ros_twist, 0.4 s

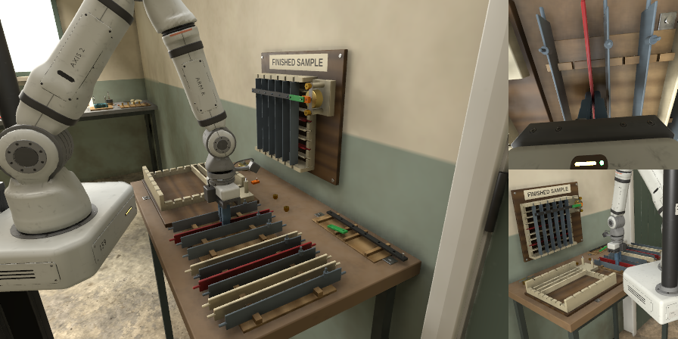R 421 98 11, 0 0 -100, 44 -90 0, 4. Base. Camera 493 -622 423, 1 94 -34, 100 -2 -3

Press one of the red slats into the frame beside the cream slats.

twist: {linear: {x: -0.002, y: 0.001, z: 0.105}, angular: {x: 0.00, y: 0.00, z: 0.00}}
gripper: {position: 0.000}
cmd_vel: {linear: {x: 0.000, y: 0.000}, angular: {z: 0.000}}
